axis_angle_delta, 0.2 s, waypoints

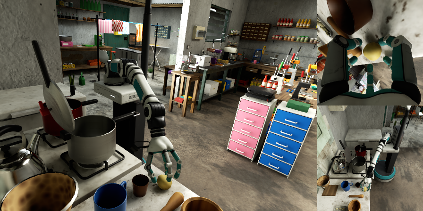R 431 814 40, 28 53 -80, -96 22 -19, 75, tips 0 -44 147, 43 -14 147, 27 38 147, -27 37 147, -43 -14 147. Camera 904 1141 552, -72 -59 -37, -66 75 9

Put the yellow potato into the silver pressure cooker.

position: 0.2 0.6 -0.5; rotation: -0.94 0.32 -0.08 0.1; gripper: 6.5; thumb: 0.0 0.6 0.0; index: -0.5 0.2 0.0; middle: -0.3 -0.4 0.0; ring: 0.4 -0.5 0.0; little: 0.5 0.2 0.0
